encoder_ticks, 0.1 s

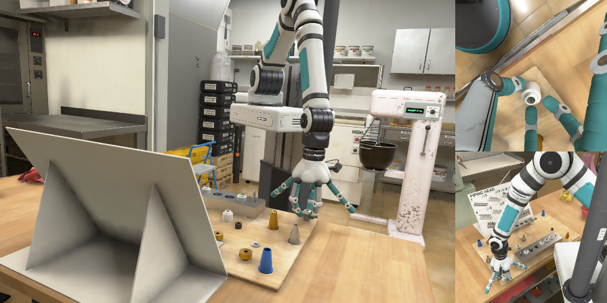R joints -72 42 113 0 24 37, 208 449 38, 0 0 -100, 82 57 0, 35, tips 0 -25 147, 113 -36 129, 15 21 147, -15 21 147, -113 -37 129. Torso joints 821. Base. Camera 830 1071 361, -48 -85 -19, -87 48 6
1233,2529,3337,2052,2322,2466,35,0,-25,147,113,-36,129,15,21,147,-15,21,147,-113,-37,129,821,0,0,2048

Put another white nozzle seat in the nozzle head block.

1233,2533,3337,2052,2318,2466,25,0,-20,147,112,-36,130,12,17,147,-11,16,146,-114,-37,128,821,0,0,2048
